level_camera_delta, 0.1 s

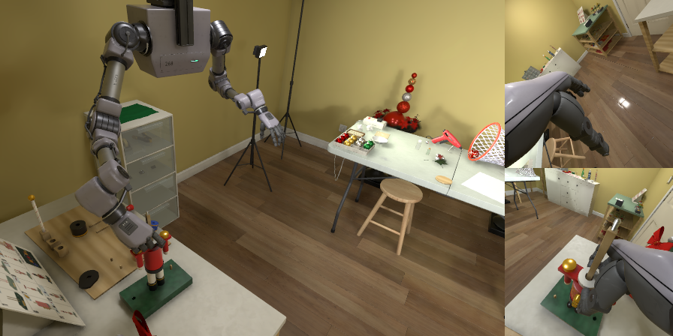R -253 681 660, 16 94 31, 84 4 -54, 24, tips 15 20 109, 23 73 110, 5 45 63, -12 43 56, -28 40 51. L 135 659 1385, 15 99 1, -64 9 76, 96, tips 15 12 123, 26 -105 124, 5 -106 125, -16 -106 122, -40 -102 103. Base. Camera 898, 4 51 86, 100 -7 0

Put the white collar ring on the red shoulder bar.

R500500500500500500510t500494502i501507502m500499506r500497505l500498504 B500500500
